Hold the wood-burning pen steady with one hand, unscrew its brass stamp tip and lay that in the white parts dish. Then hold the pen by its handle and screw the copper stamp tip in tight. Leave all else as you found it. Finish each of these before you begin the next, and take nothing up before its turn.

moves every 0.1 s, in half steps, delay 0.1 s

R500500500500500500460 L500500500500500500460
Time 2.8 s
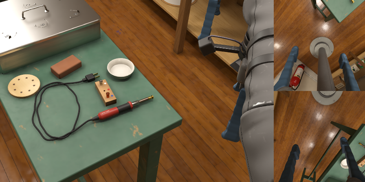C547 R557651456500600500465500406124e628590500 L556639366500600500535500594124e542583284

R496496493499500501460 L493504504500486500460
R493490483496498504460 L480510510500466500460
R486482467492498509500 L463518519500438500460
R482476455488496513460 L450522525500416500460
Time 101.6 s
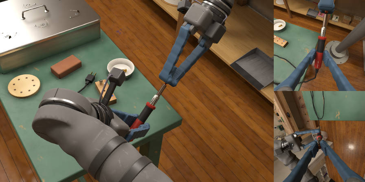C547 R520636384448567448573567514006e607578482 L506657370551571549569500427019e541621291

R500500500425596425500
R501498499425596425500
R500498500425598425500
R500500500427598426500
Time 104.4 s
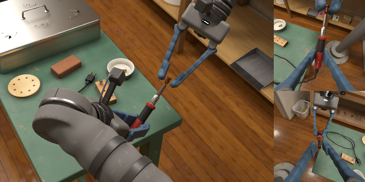C547 R520636384448568448416468543015e610547462 L506657370551571549569500427019e541621291

R500500503573404574500e498534534
R500500500573404574500
R500500500573404574500
R500500500573404574500
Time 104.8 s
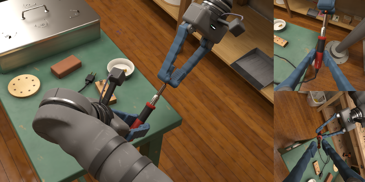C547 R520636384448568448437428469015e609553468 L506657370551571549569500427019e541621291

R499500501573406574500
R499500501572406572500
R500500500573404574500e496546525
R500500500575404573500
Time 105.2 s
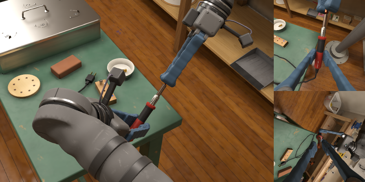C547 R520636384448568448515447416015e608566477 L506657370551571549569500427019e541621291

R500500500575404573500
R500500500573404574500
R500500500573404574500
R500500500573404574500e499528511
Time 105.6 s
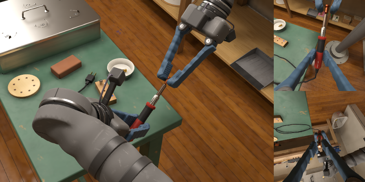C547 R520636384448568448575507434015e607573480 L506657371551571549569500427019e541621291

R500500500575404575500e498522507
R500500500575404575500
R500502500575404573500
R500500500575404573500
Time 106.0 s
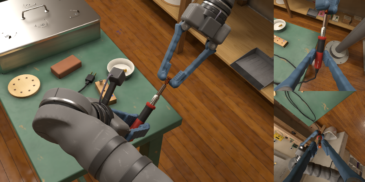C547 R520636384448568448579562501015e607577481 L506657370551571549569500427019e541621291

R500500500573404574500
R500500500575404575500e500522506
R500500500575404575500e498518504
R500500500573404574500e498516504
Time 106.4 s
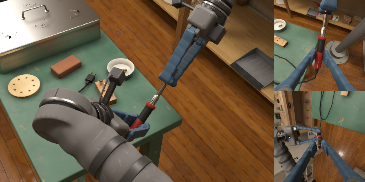C547 R520636384447568448533572561015e607581482 L506657370551571549569500427019e541621291

R500500500573404574500
R500500500573404574500
R500500500571408571485
R500500500548436548500
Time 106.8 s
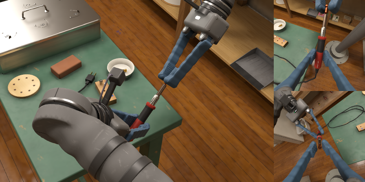C547 R520636384448567448460534585015e607584483 L506657370551571549569500427019e541621291

R499500501524468524500
R500500500
hold
hold
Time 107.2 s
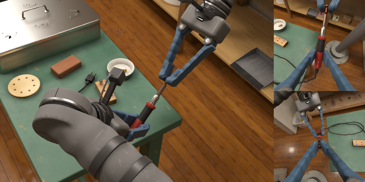C547 R520636384448567448439513578006e606586483 L506657370551571549569500427019e541621291

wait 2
R500500500475534474500
R500500500448568447500e502482496
R500500500431590431500e502476496
R500500500428596428500
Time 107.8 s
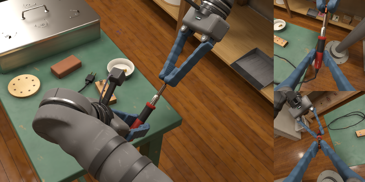C547 R520636384448567447474546585006e607584483 L506657370551571549569500427019e541621291

R500500500427596426500
R501500499427596426500
R500500500425596425500
R501500499427596426500e502472493
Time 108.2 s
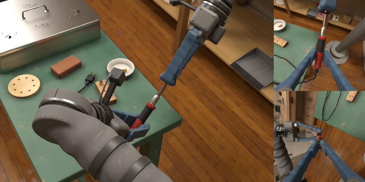C547 R520636384448567448546574549006e607581482 L506657370551571549568500427019e541621291

R500500500427596426500e502470490
R500500500427598426500
R500500500425598425500
R500498500425596425500
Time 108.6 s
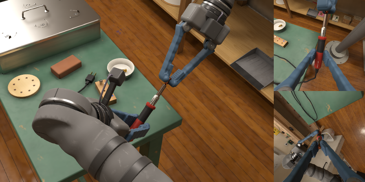C547 R520636384448568448585547476006e607576481 L506657370551571549569500427019e541621291

R500500500427596426500e502470490
R500500500427596426500e502466487
R500500500427596426500e502464485
R500500500425596427500
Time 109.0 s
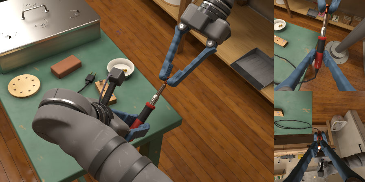C547 R520636384448568448566494425006e607572479 L506657370551571549569500428019e541621291

R500498500425598427500
R500500500427598426500e504458478
R499500501425596425500e504454475
R499500501425596425500e505450469
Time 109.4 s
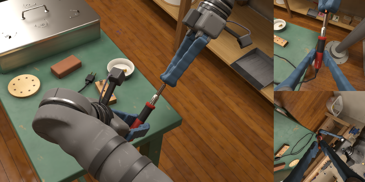C547 R520636384448568448499439421006e608565476 L506657371551571549569500428019e541621291

R499500501427596426500e505448463
R500500500427596426500
R499500501427596426500
R499500501427598426500
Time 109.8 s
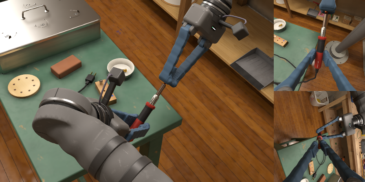C547 R520636384448567447433430476006e609557471 L506657371551571549569500428019e541621291

R499500501427598426500
R500500500427596426500
R500500500427596426500
R500500500431590431510
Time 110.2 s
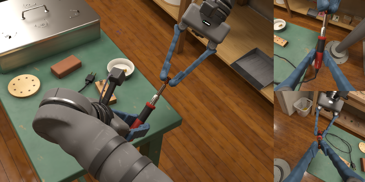C547 R520636384448567447417474549006e609549464 L506657370551571549569500428019e541621291

R500500500453562453509
R500500500477530477500
hold
hold
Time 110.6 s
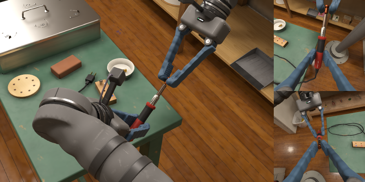C547 R520636384448567447437512577015e610547461 L506657370551571549569500427019e541621291

hold
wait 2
R500500500528466526500
R500500500553432551500
R500500500569410569500
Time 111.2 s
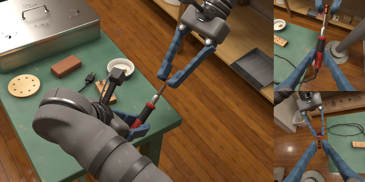C547 R520636384448568448429499570015e610547462 L506657370551571549569500427019e541621291

R501500501572406572500
R500500500573404574500
R500500500573404574500
R499502501573404574500e496548541
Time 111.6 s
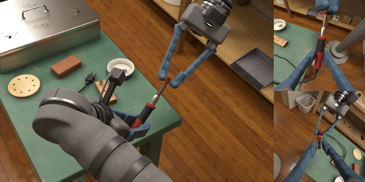C547 R520636384448568448418443507015e609553468 L506657370551571549569500427019e541621291

R499500501573406574500e495550539
R500500500573406574500e496554538
R500500500573404574500e495554537
R500500500575404573500
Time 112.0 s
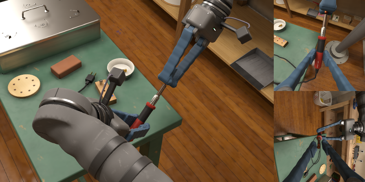C547 R520636384448568448460427445015e608560473 L506657370551571549569500427019e541621291

R500500500575404573500
R500500500573404574500
R500500500573404574500
R500500500573404574500
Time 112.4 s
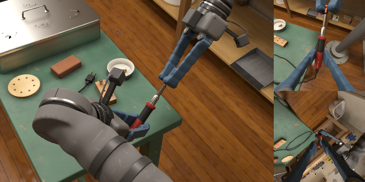C547 R520636384448568448542467415015e608571479 L506657370551571549569500427019e541621291

R501500499573404574500e498528510
R500500500573404574500
R500498500573404574500
R500500500575404573500
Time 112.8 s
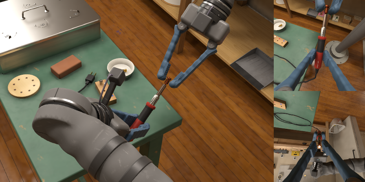C547 R520636384448567448584531455015e607576481 L506657370551571549569500427019e541621291

R500500500575404575500e498520507
R500500500575404575500
R500500500575404575500
R500500500573404574500
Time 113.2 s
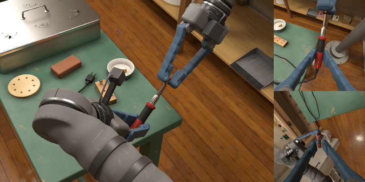C547 R520636384448568448564572529015e607580482 L506657370551571549569500427019e541621291

R500500500573404574500
R499500501573404574500
R500500500573404574500e500516503
R500500500573404574500e499512501
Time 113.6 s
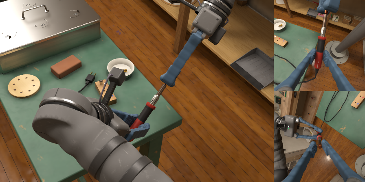C547 R520636384448567448496559581015e606584483 L506657370551571549569500427019e541621291

R500500500571410571485
R500500500549438550500
R500500500524468524500
hold
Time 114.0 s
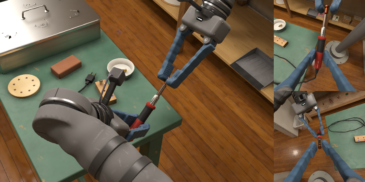C547 R520636384447567448441515579015e606586483 L506657370551571549569500427019e541621291

hold
hold
hold
hold
R500500500475534474500
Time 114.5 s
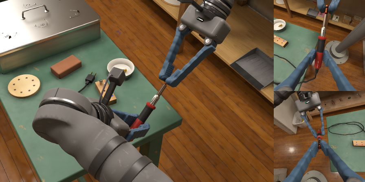C547 R520636384448567448439513578006e606586483 L506657370551571549569500427019e541621291

R500500500449568449500
R500500500431590431500
R500500500427596426500e502478496
R500500500427596426500e500474494
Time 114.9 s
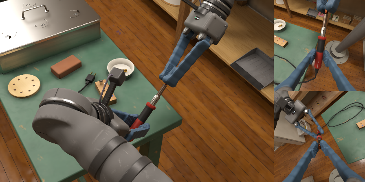C547 R520636384448567448492557582006e606584483 L506657370551571549569500427019e541621291

R500498500427596426500e502474493
R500500500427596426500e502476493
R500500500427596426500
R501500499427596426500
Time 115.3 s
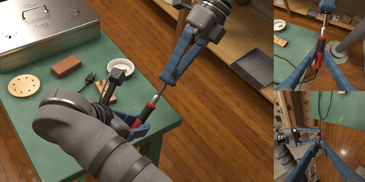C547 R520636384448567448561572532006e607580482 L506657370551571549569500427019e541621291

R501500499427596426500
R501500499425596425500
R500500500425596425500e502470490
R500498500425598425500
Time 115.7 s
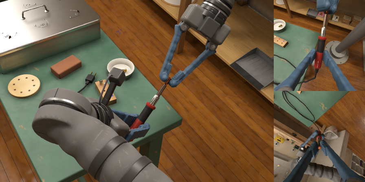C547 R520636384448568448585534459006e607576481 L506657370551571549569500427019e541621291

R500498500427598426500
R500500500427596426500
R499500501427596426500
R499500501425596427500e504462483
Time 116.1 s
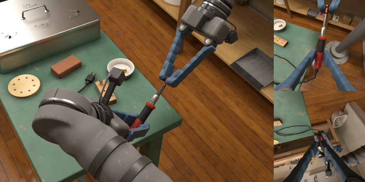C547 R520636384448568448545470416006e607570479 L506657371551571549569500428019e541621291

R499500501427598426500e504454478
R500500500427596426500e504452475
R499500501425596425500e505452472
R499500501427596426500e505448466
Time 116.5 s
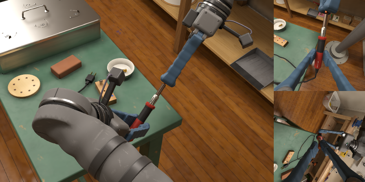C547 R520636384448568448481431430006e608564476 L506657371551571549569500428019e541621291

R499500501427598426500
R499500501427598426500
R500500503427598426500
R501500501427596426500
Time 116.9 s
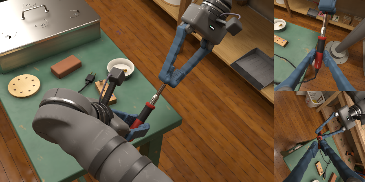C547 R520636384448567448419441504006e609553467 L506657371551571549569500428019e541621291

R500500500427596426500
R500500500427596426500
R500500500431590431510
R500500500453562453508
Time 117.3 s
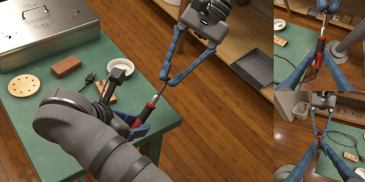C547 R520636384448567447427497568006e609548462 L506657370551571549569500427019e541621291

R500500500477530477500
hold
hold
hold
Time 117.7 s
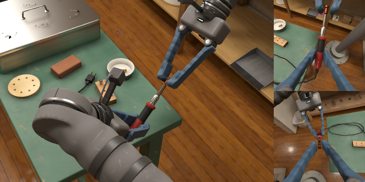C547 R520636384448567448437512577014e610547461 L506657370551571549569500427019e541621291

hold
hold
R500500500525466526500
R500500500553434551500
R500500500569410569500
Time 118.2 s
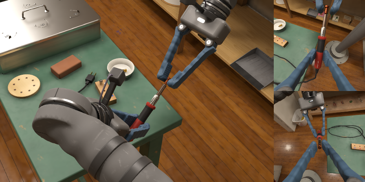C547 R520636384448567448424492565014e609548462 L506657370551571549569500427019e541621291

R501500499573406574500
R499500501573404574500
R500500500573404574500
R499500501573404574500e496552544
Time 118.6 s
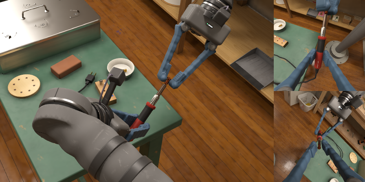C547 R520636384448568448418442507014e609551466 L506657370551571549569500427019e541621291

R500500503573406574500e495552539
R500500500573406574500e495552537
R500500500575406573500e495554534
R500500500575404573500e495550528
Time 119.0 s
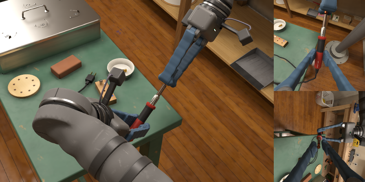C547 R520636384448568448477430432014e608563475 L506657370551571549569500427019e541621291

R500500500575404573500e497544524
R500502500573404574500e496540520
R500500500573404574500e497536518
R500500500573404574500e498534515
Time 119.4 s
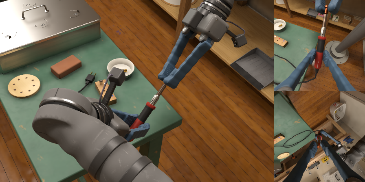C547 R520636384448568448549475417014e607571479 L506657370551571549569500427019e541621291

R500500500573404574500e498530513
R500500500575404573500
R500500500575404573500
R500500500575404575500
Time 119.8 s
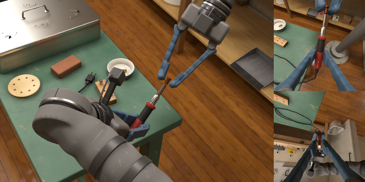C547 R520636384448568448584530455014e607575480 L506657370551571549569500427019e541621291

R500500500575404575500
R500500500573404574500
R500500500575404573500e498518504
R500500500573404574500e498516504
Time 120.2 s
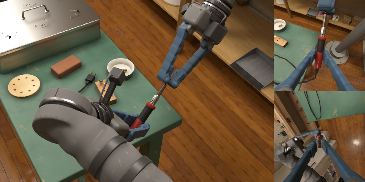C547 R520636384448568448564571528014e607580482 L506657370551571549569500427019e541621291

R500500500575404575500
R500500500573404574500
R500500500569408569485
R500500503548436548500
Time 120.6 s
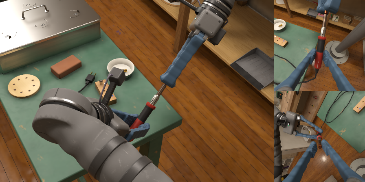C547 R520636384448568448488554583014e606584483 L506657370551571549569500427019e541621291

R500502500524468524500
R500500500
hold
hold
